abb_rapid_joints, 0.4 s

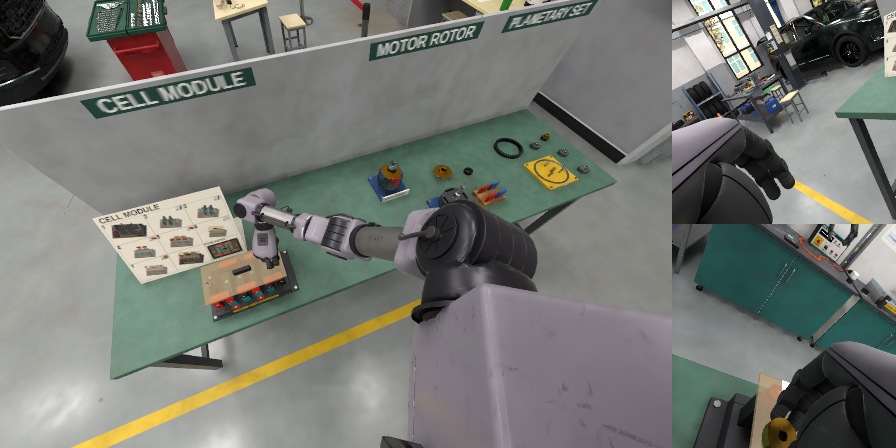R joints 27 22 55 54 -100 -114, 453 -381 953, 0 0 -100, -23 97 0, 21, tips 15 29 124, 22 65 125, 5 65 125, -11 41 63, -27 38 57. L joints -57 8 135 -1 -23 18, 229 275 1057, 30 -14 -94, -95 -10 -29, 42, tips 15 -18 124, 23 -75 125, 5 -75 125, -13 -76 122, -34 -76 109. Torso joints 689. Base. Camera 173 -67 1787, 10 -51 -86, -98 -19 0
T_ROB_R: MoveAbsJ [26.9,22.3,55.3,53.6,-100.4,-114.2], vmax, fine, tool0;
T_ROB_R: g_MoveTo 21.4;
T_ROB_R: Set_thumb [14.6,28.6,124.1];
T_ROB_R: Set_index [22.0,64.6,125.1];
T_ROB_R: Set_middle [5.0,65.4,124.6];
T_ROB_R: Set_ring [-11.4,40.5,63.1];
T_ROB_R: Set_little [-27.2,37.9,56.8];
T_ROB_L: MoveAbsJ [-57.3,8.4,134.6,-0.7,-22.8,17.8], vmax, fine, tool0;
T_ROB_L: g_MoveTo 41.7;
T_ROB_L: Set_thumb [15.2,-18.3,123.9];
T_ROB_L: Set_index [23.0,-75.1,125.2];
T_ROB_L: Set_middle [5.0,-75.0,125.3];
T_ROB_L: Set_ring [-13.3,-75.7,121.7];
T_ROB_L: Set_little [-34.1,-75.8,109.3];
Set_torso [688.9];
Set_base [0.0,0.0,0.0];

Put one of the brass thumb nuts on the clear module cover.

T_ROB_R: MoveAbsJ [7.3,28.5,80.6,61.8,-72.8,-67.1], vmax, fine, tool0;
T_ROB_R: g_MoveTo 6.2;
T_ROB_R: Set_thumb [17.7,50.1,117.0];
T_ROB_R: Set_index [21.1,53.7,122.0];
T_ROB_R: Set_middle [5.0,55.5,120.6];
T_ROB_R: Set_ring [-11.5,40.6,58.3];
T_ROB_R: Set_little [-27.1,37.9,54.8];
T_ROB_L: MoveAbsJ [-57.2,8.4,134.6,-0.7,-22.8,17.7], vmax, fine, tool0;
T_ROB_L: g_MoveTo 42.0;
T_ROB_L: Set_thumb [15.3,-18.1,123.9];
T_ROB_L: Set_index [22.8,-74.7,125.1];
T_ROB_L: Set_middle [5.0,-74.3,125.0];
T_ROB_L: Set_ring [-13.4,-75.6,121.7];
T_ROB_L: Set_little [-34.3,-75.6,109.4];
Set_base [0.1,0.1,0.0];
